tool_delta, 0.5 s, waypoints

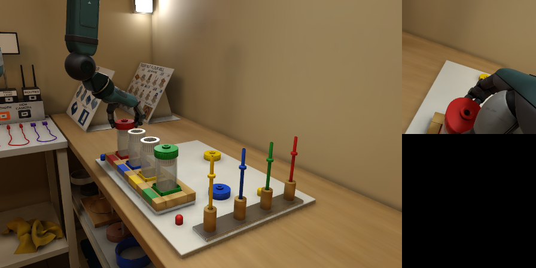R -234 263 947, -12 93 35, 94 -1 35, 52, tips 14 12 124, 21 79 126, 4 80 124. Base. Camera 418, 1 30 96, 100 -2 0

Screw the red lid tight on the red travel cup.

R499499500485535526485t503520497i500488498m500493499 B500500500
